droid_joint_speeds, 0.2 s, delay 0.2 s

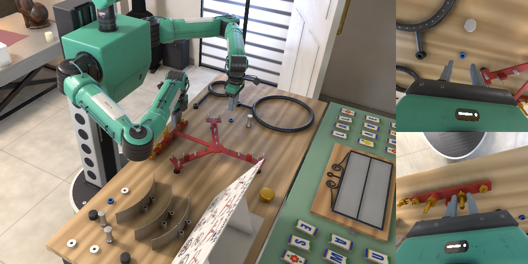R joints 79 20 -86 125 82 -96 -74, 380 -5 68, 0 -1 -100, 2 100 -1, 24. L joints 90 47 -92 110 -91 88 -117, 549 210 90, 0 0 -100, 1 -100 0, 42. Torso joints 554. Base. Camera 1037 -1076 1006, -36 70 -62, 88 48 3

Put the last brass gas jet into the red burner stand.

[0.00, 0.01, 0.00, 0.00, 0.00, 0.00, 0.00, 1.00, 0.00, 0.00, 0.00, 0.00, 0.00, 0.00, 0.00, 0.62, 0.000, 0.000, 0.000, 0.00]
